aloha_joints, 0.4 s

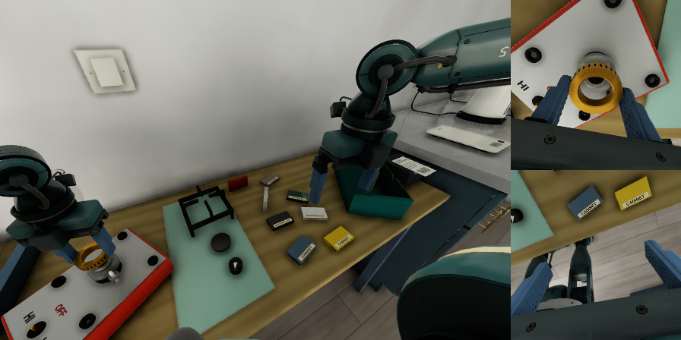R joints -4 129 21 128 -50 77 -138, 310 -277 260, 0 0 -100, 0 -100 0, 110. L joints 107 53 -106 112 -81 84 -128, 424 225 138, 0 0 -100, -9 -100 0, 57. Torso joints 450. Base. Camera 113 -29 492, 78 -27 -57, -33 -94 0
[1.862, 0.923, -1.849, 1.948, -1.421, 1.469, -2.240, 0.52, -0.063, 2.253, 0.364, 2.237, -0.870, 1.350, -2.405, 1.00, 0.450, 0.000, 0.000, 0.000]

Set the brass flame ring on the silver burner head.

[1.821, 0.923, -1.865, 1.949, -1.462, 1.432, -2.238, 0.43, -0.061, 2.253, 0.363, 2.239, -0.870, 1.350, -2.404, 1.00, 0.450, 0.000, 0.000, 0.000]
